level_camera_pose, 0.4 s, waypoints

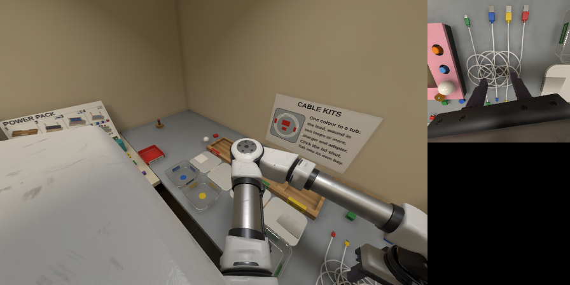R 373 490 88, 0 100 1, -83 0 56, 50. Base. Head 46 35. Camera 583, 0 58 82, 100 0 0
R593622272500600501417500556050 B500500500 E500500

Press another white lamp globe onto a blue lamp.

R593622272500600500417500556050 B506538518
